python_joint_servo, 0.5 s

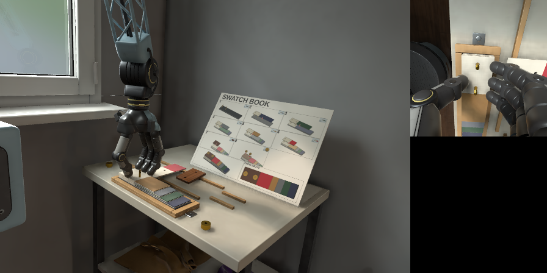R joints -24 46 -4 108 5 26 25, 648 232 851, 0 0 -100, 99 -14 0, 33, tips 0 -30 176, 30 27 178, 0 27 177, -30 26 178. Torso joints 569. Camera 70 -338 1158, 83 50 -24, 53 -84 9
arm.servo_j([-0.427, 0.809, -0.062, 1.878, 0.090, 0.457, 0.442])
arm.gripper.move(0.033)
arm.move_thumb(0.000, -0.030, 0.176)
arm.move_index(0.030, 0.027, 0.178)
arm.move_middle(0.000, 0.027, 0.177)
arm.move_ring(-0.030, 0.026, 0.178)
torso.move(0.569)

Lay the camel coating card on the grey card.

arm.servo_j([-0.427, 0.808, -0.062, 1.879, 0.090, 0.457, 0.441])
arm.gripper.move(0.049)
arm.move_thumb(0.000, -0.038, 0.176)
arm.move_index(0.030, 0.037, 0.178)
arm.move_middle(0.000, 0.037, 0.178)
arm.move_ring(-0.030, 0.037, 0.178)
